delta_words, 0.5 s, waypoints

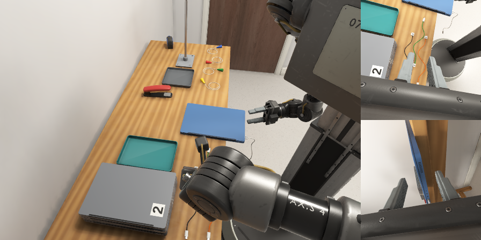R 325 784 781, -98 11 -15, 10 99 2, 55. L 66 546 330, 11 77 63, 99 0 -17, 26. Camera 794, 0 72 70, 100 0 0

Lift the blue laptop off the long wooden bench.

R left 81 down 3 near 12 tipnear 1 tipleft 6 close 19 L left 1
